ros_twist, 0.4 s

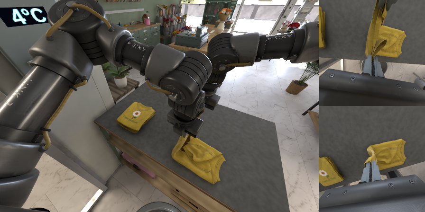R 514 -136 1007, 0 0 -100, -55 -84 0, 4. L 401 -63 1007, 18 -11 -98, -55 -83 0, 4. Base. Camera 133 8 1398, 73 7 -68, 10 -100 0

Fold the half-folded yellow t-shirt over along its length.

right_twist: {linear: {x: 0.018, y: 0.077, z: 0.002}, angular: {x: 0.00, y: 0.01, z: 0.15}}
right_gripper: {position: 0.005}
left_twist: {linear: {x: 0.008, y: 0.059, z: 0.002}, angular: {x: -0.01, y: 0.00, z: 0.14}}
left_gripper: {position: 0.006}
cmd_vel: {linear: {x: 0.000, y: 0.000}, angular: {z: -0.164}}
